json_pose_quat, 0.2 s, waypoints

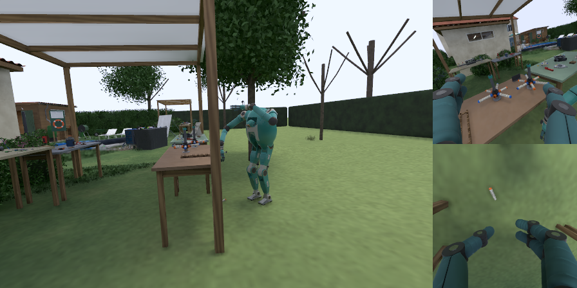R 423 -290 585, 13 15 -98, 17 97 17, 36, tips 0 -27 145, 12 26 146, -12 26 146. L 448 19 1263, 54 -84 -7, -82 -51 -25, 126, tips 0 75 145, 12 -74 147, -12 -74 147. Base. Camera 2050 1926 1172, -57 -81 -13, -82 58 -4
{"right": {"position": [0.423, -0.290, 0.585], "rotation": [0.060, 0.093, 0.990, 0.082], "gripper": 0.036, "thumb": [0.000, -0.027, 0.145], "index": [0.012, 0.026, 0.146], "middle": [-0.012, 0.026, 0.146]}, "left": {"position": [0.448, 0.019, 1.263], "rotation": [0.247, 0.592, -0.430, 0.636], "gripper": 0.126, "thumb": [0.000, 0.075, 0.145], "index": [0.012, -0.074, 0.147], "middle": [-0.012, -0.074, 0.147]}, "base": [0.000, 0.000, 0.000]}

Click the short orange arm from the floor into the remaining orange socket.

{"right": {"position": [0.416, -0.298, 0.534], "rotation": [0.002, -0.053, 0.998, 0.014]}, "left": {"position": [0.448, 0.020, 1.263]}}
